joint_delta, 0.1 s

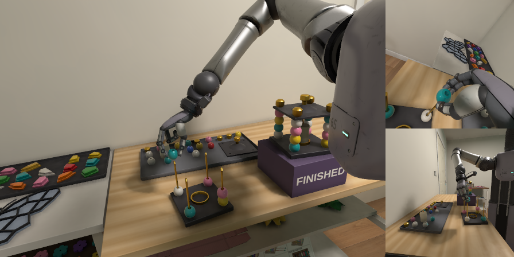R joints 153 58 -1 126 56 10 -101, 437 -192 970, -4 34 -94, 99 12 0, 21, tips 13 24 104, 20 57 105, 5 56 105, -9 36 47. Torso joints 832. Base. Camera 255 316 1239, 22 -91 -36, -98 -20 -9

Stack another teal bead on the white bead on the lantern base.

R486517508497486507498485t501513496i499493498m500494498r500500500 B500500500
